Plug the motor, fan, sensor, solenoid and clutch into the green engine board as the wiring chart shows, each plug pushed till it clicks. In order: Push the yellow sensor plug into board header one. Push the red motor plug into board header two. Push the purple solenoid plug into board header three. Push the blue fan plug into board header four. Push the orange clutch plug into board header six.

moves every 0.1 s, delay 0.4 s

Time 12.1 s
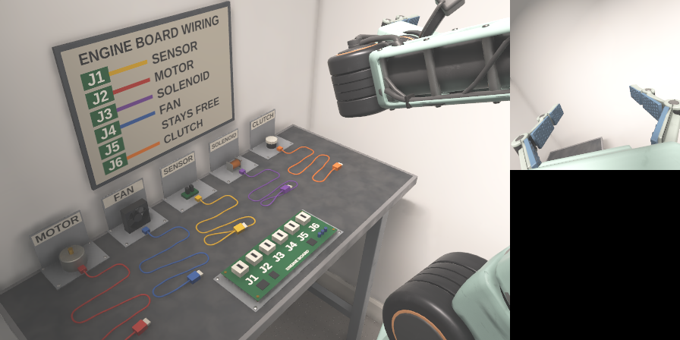C534 R578552418567508574573509433138e579516299

hold
Re504500503
Re511501507
Re515501510
Re516501512
Re516501513
R500500500500500500460e515502513
R498503502499500501460e509501510
R494507503498499502460e501498508
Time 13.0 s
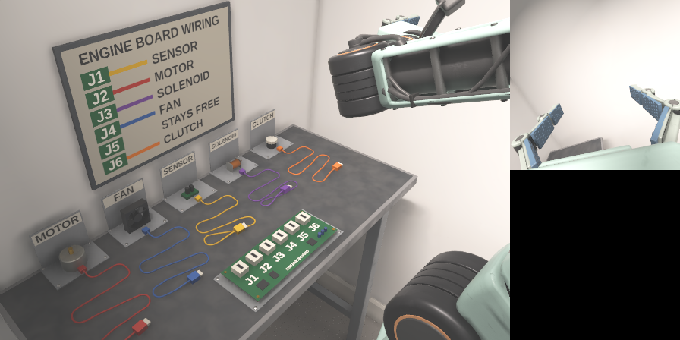C534 R578552418567508574573509433138e583516301

R487514506496498504460e495495509
R481522510494496506460e495494515
R475528512493495507460e493493520
R471532512492495508460e489492520
R468534511491495509464e487493521
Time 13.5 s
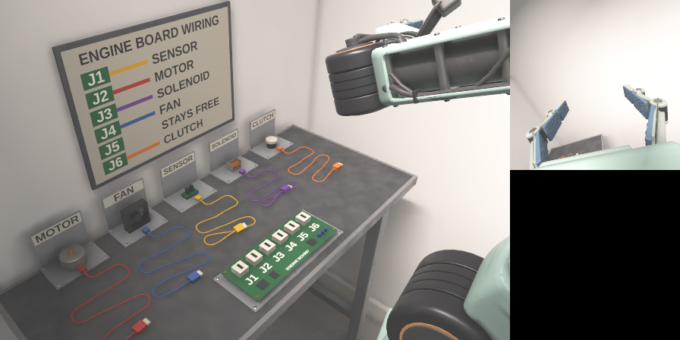C534 R576554419566511575574509433112e588517307

R467534510490495509500e487493521
R466534508490495509500e487493521
R466534505491496509500e486494520
R465533504491496509500e484495520
R465533503491497508500e481495520
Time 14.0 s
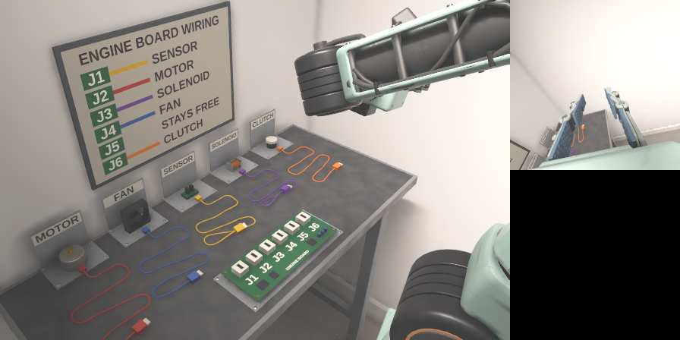C534 R561570425557531576578510438040e583512317

R464533501491497508500e477495519
R464532500491497507500e474496515
R465532499491498507500e468497512
R464533499492499506500
R463532500492500505500
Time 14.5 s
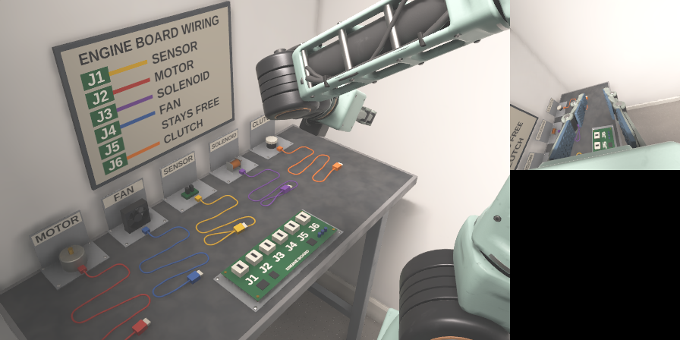C534 R543588427546551573580512441040e572509329

R463532500493500505500
R463532501494501504500
R463533502494502502500
R462533504496502500500
R463534506497502499500
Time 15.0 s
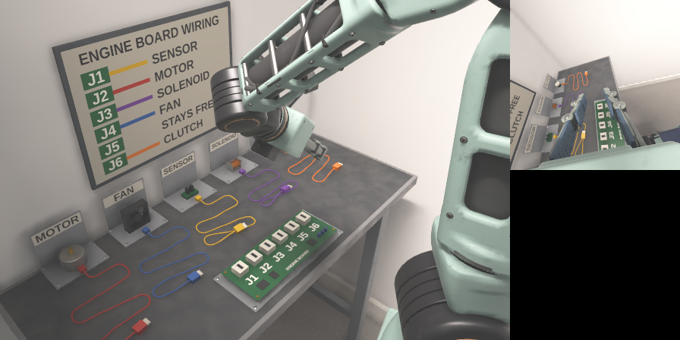C534 R523606426540566564579511440040e551507335

R463534507499503497500
R462533507501504495500
R461534506502503494500
R463535504503502493500
R467536503504502493500e451545503
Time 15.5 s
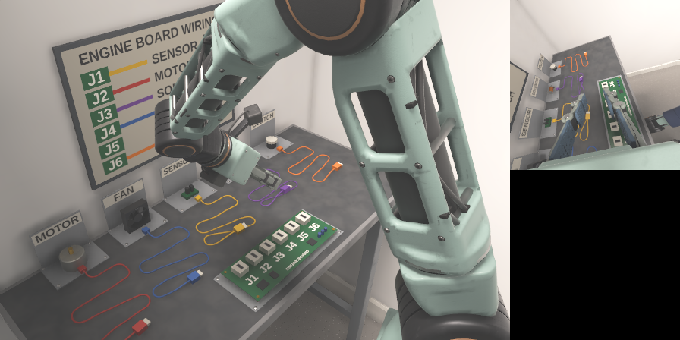C534 R503624428542571557576506436040e520514339

R471537502505502494500
R482534503504501496500
R492531505503500498500
R500523507
R503515506500499500500
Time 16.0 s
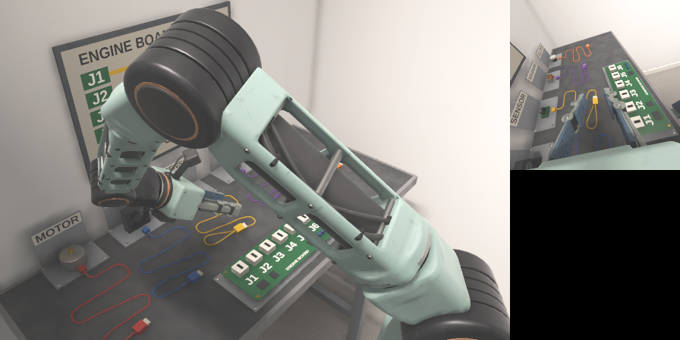C534 R485642430554562557572500431040e490536344

R503507503
hold
R500500500
hold
hold
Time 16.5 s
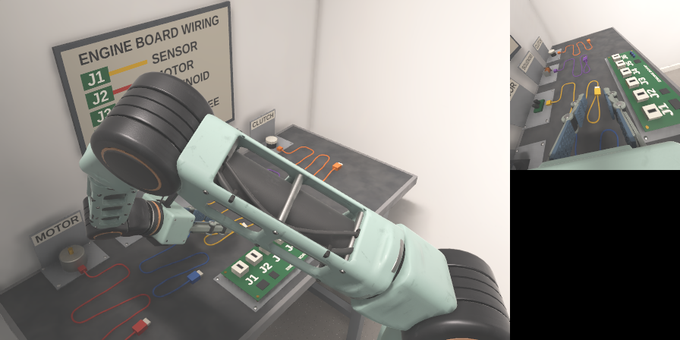C534 R481657433557557559572500430040e479551346

R504505503503503501483
R508510506506505503500
R512516509508507504500
R514518510509508505500
R513516511506507503500
R511512509503503502500
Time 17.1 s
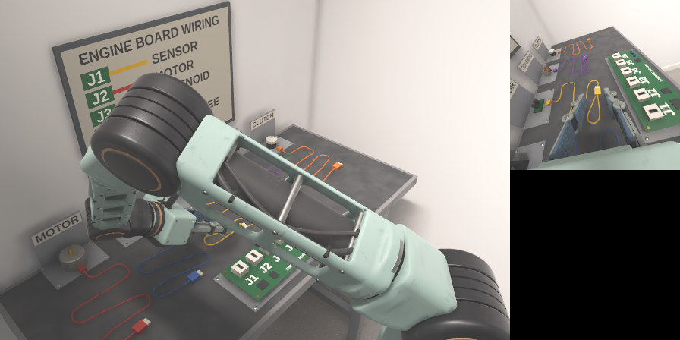C534 R481658433557557559571502429040e478552346

R508507507
R505504505
R503502503
R501501501
hold
